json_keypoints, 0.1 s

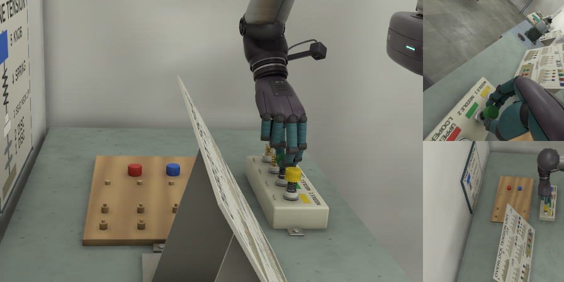R 337 61 78, 0 0 -100, -26 97 0, 15, tips 14 31 124, 24 61 125, 6 62 125, -10 40 60, -21 40 54. Base. Camera 511 1062 423, -4 -95 -30, -100 3 5
{"arm": {"points": [336.7, 60.9, 198.2, 341.3, 43.6, 78.2, 332.0, 77.9, 78.2], "thumb": [14.1, 30.8, 123.6], "index": [23.9, 60.8, 125.1], "middle": [6.0, 61.8, 124.6], "ring": [-9.7, 40.0, 59.6], "little": [-21.0, 39.5, 54.1]}, "base": [0.0, 0.0, 0.000]}

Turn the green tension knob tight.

{"arm": {"points": [336.7, 60.7, 198.9, 333.3, 50.6, 78.9, 339.8, 70.3, 78.8], "thumb": [17.9, 51.2, 116.2], "index": [21.6, 49.1, 121.2], "middle": [5.3, 52.9, 120.9], "ring": [-9.8, 41.0, 57.2], "little": [-21.0, 40.5, 52.6]}}
